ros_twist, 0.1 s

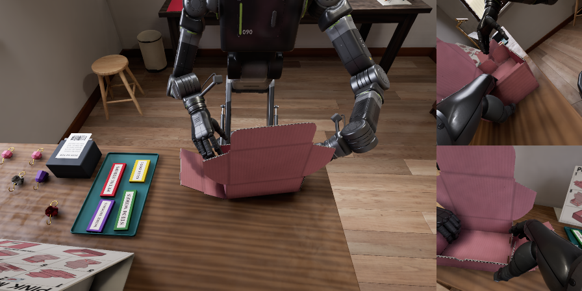R 489 -112 874, 13 55 -83, 99 -4 13, 92, tips 15 -7 124, 21 100 126, 4 101 126, -13 101 121, -27 99 105. L 510 115 795, 1 -21 -98, -5 98 -21, 3, tips 16 -40 123, 20 -59 125, 5 -57 124, -13 -57 120, -27 -61 109. Base. Camera 1008 -70 1454, -67 -8 -74, -7 100 -4

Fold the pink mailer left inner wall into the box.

right_twist: {linear: {x: -0.037, y: 0.033, z: 0.019}, angular: {x: -0.29, y: -0.35, z: 0.93}}
right_gripper: {position: 0.092}
right_thumb: {thumb_x: 0.000, thumb_y: 0.000, thumb_z: 0.000}
right_index: {index_x: 0.000, index_y: 0.000, index_z: 0.000}
right_middle: {middle_x: 0.000, middle_y: 0.000, middle_z: 0.000}
right_ring: {ring_x: 0.000, ring_y: 0.000, ring_z: 0.000}
right_little: {little_x: 0.000, little_y: 0.000, little_z: 0.000}
left_twist: {linear: {x: 0.000, y: 0.000, z: 0.000}, angular: {x: 0.00, y: 0.00, z: 0.00}}
left_gripper: {position: 0.000}
left_thumb: {thumb_x: 0.000, thumb_y: 0.000, thumb_z: 0.000}
left_index: {index_x: 0.000, index_y: 0.000, index_z: 0.000}
left_middle: {middle_x: 0.000, middle_y: 0.000, middle_z: 0.000}
left_ring: {ring_x: 0.000, ring_y: 0.000, ring_z: 0.000}
left_little: {little_x: 0.000, little_y: 0.000, little_z: 0.000}
cmd_vel: {linear: {x: 0.000, y: 0.000}, angular: {z: 0.00}}
